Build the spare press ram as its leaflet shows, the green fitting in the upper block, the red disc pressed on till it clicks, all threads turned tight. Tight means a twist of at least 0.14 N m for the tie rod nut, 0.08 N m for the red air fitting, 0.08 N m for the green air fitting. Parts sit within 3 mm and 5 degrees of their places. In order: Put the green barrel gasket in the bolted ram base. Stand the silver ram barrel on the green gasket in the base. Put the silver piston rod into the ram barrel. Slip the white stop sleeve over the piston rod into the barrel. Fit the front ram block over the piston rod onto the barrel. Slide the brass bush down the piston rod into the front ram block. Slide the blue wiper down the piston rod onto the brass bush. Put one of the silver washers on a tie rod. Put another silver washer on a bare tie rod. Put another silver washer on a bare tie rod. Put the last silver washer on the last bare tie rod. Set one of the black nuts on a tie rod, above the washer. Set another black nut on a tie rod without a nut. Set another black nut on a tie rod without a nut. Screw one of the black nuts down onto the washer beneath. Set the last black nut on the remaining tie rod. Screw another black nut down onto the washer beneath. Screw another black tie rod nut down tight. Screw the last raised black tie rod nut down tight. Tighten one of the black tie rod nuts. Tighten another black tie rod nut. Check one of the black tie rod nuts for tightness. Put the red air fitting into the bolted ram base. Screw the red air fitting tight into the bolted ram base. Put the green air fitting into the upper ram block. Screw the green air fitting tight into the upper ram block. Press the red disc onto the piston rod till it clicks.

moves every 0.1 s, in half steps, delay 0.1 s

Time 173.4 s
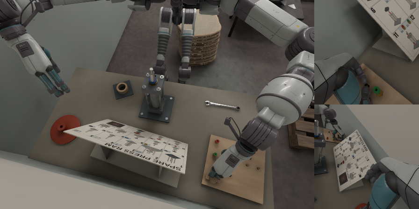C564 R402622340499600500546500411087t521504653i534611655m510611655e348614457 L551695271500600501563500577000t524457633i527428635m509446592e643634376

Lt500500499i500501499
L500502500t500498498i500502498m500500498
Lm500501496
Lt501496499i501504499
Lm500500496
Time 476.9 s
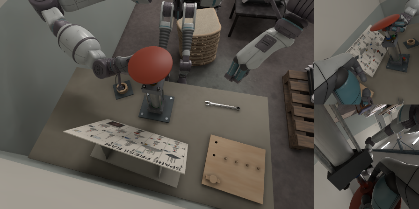C564 R489617344551449430580497560017t526532633i525584636m509556578e361619447 L561622337500600501581499559010t524463633i526421635m509445593e667603417

R500508500
R500508500
R502504502
R500492500500500500500
hold
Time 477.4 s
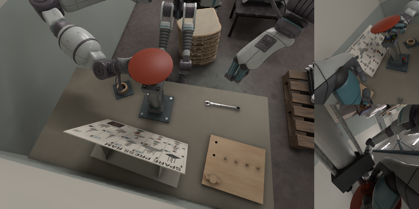C564 R489619344551449431579498561017t523532633i525584636m509556578e361619446 L561622337500600501581499559010t524463633i526421635m509445593e667603418

hold
hold
hold
R502500500
R502506500
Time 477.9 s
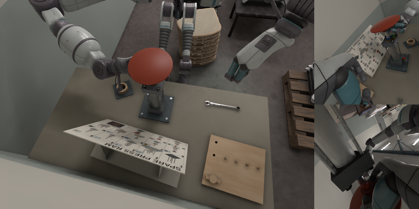C564 R489618344551449431580498561017t524532632i525584636m509556578e361619446 L561622337500600501581499559010t524463633i526421635m509445593e667603418

R502512500
R500514500
R500512500
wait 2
R500516502
R500520502
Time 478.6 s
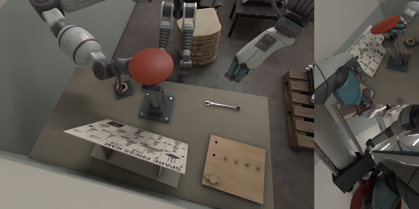C564 R489619344552449431579498561017t522532633i525584636m509556578e362620446 L561622337500600501581499559010t524463633i526421635m509445593e667603417

hold
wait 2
R500522500t505520492
R498526500
hold
hold
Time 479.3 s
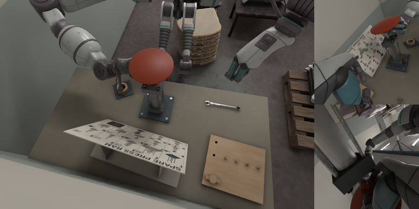C564 R489620344552449431579498561017t521532633i525584636m509556578e362620446 L561622337500600501581499559010t524463633i526421635m509445593e667603417

hold
R500506500
R498496502t503515495i503483492
R498494502t501505498i501494498
R500494502t499500500i500500501
Rt499499500i500501500
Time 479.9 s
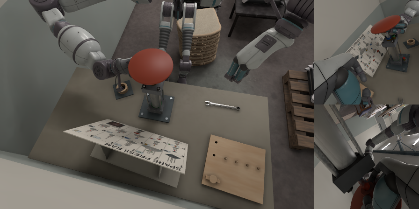C564 R488619344552450431579498561018t522532633i525584636m509556578e361620447 L561622337500600501581499559010t524463633i526421635m509445593e667603417

Rt499499500
Rt499499500i500501500
Rt499497500i499503500
Rt500493499i499507499m500498504
Rt500489505i498509502m500499506
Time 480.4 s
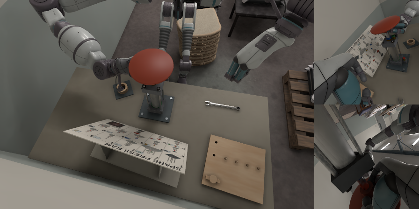C564 R489619344551449431579498561023t522528634i525588636m509556578e361620446 L561622337500600501581499559010t524463633i526421635m509445593e667603418

Rt499492506i499507504m500499513
Rt500498503i499503503m500500512
Rt501501501
Rm499502508
Rt501501500
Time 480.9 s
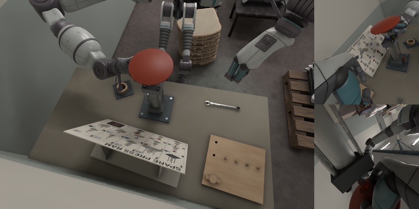C564 R489619344551449431580498561034t522520638i523596640m509554593e361620446 L561622337500600501581499559010t524463633i526421635m509445593e667603418

Rt501500500
Rm500501503
hold
R502500502
R494506513m500501501
R483516525m500500501
R471520535500500502500m500500496
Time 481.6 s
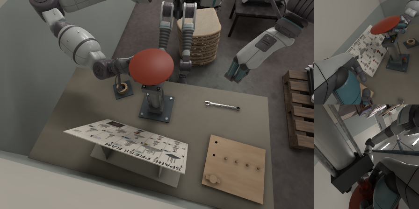C564 R488619345551449431579498561034t523521638i523596640m508555598e361620447 L561622337500600501581499559010t524463633i526421635m509445593e667603418

R465520545m500499495
R457512555
R451506566
R444498573
R444498575e468496596
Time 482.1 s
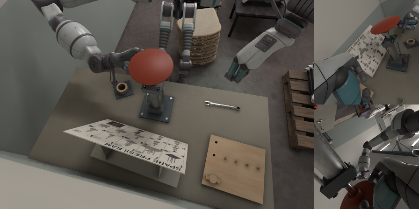C564 R478623358551450431580498560034t523521638i523596640m508554593e354622462 L561622337500600501581499559010t524463633i526421635m509445593e667603418

R444500573e472496597
R449498570
R457500555
R471498539
R484500520
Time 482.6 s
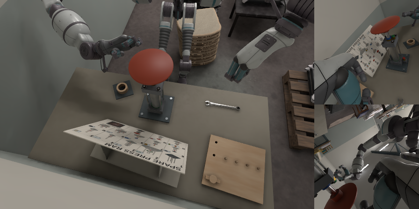C564 R465623376551450430580498560034t523521638i523596640m508554593e348623487 L561622337500600501581499559010t524463633i526421635m509445593e667604417

hold
hold
hold
hold
hold
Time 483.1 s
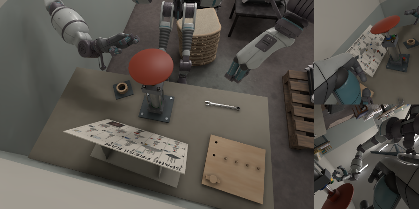C564 R463623379552449431579498561034t523521638i523596640m508554593e347623490 L561622337500600501581499559010t524463633i526421635m509445593e667604417

hold
R500502498
hold
hold
hold
hold
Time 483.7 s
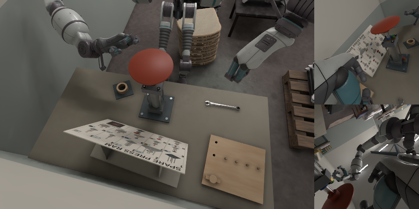C564 R463623379552449431579498561034t523521638i523596640m508554593e347623490 L561622337500600501581499559010t524463633i526421635m509445593e667604417

hold
hold
hold
hold
hold
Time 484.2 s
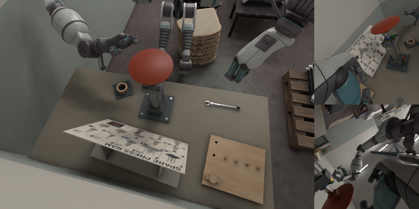C564 R463623379552449431579498561034t523521638i523596640m508554593e347623490 L561622337500600501581499559010t524463633i526421635m509445593e667604417

hold
hold
hold
hold
hold
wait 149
done
